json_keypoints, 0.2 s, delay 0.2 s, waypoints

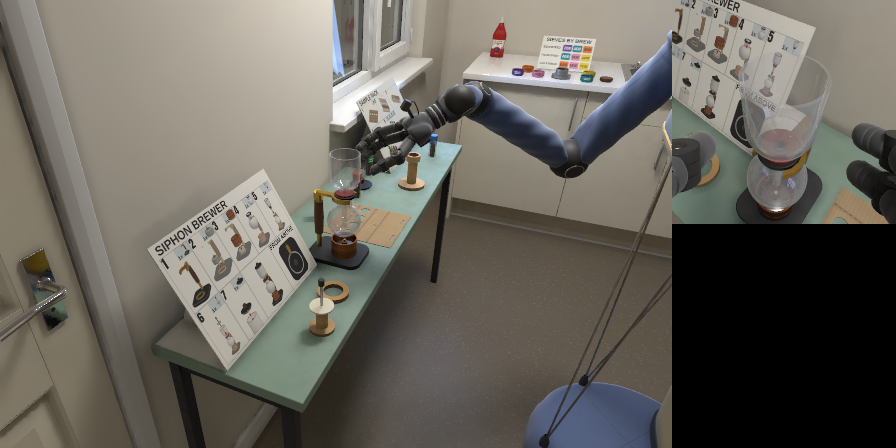R 821 123 292, 70 48 -53, 58 -82 1, 98, tips 0 -61 176, 15 59 178, -15 60 178. Base. Camera 423 1225 775, 36 -79 -50, -91 -41 0
{"arm": {"points": [737.6, 65.5, 355.3, 787.1, 171.8, 290.9, 855.1, 75.0, 292.1], "thumb": [0.0, -61.4, 176.4], "index": [15.2, 59.4, 178.3], "middle": [-15.2, 59.5, 178.1]}, "base": [0.0, 0.0, 0.000]}

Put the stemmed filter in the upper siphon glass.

{"arm": {"points": [701.0, 83.7, 358.7, 747.6, 180.7, 289.4, 807.0, 114.2, 293.7], "thumb": [0.0, -47.4, 176.4], "index": [15.2, 43.0, 178.3], "middle": [-15.2, 43.2, 178.1]}, "base": [-0.7, -0.1, -0.001]}
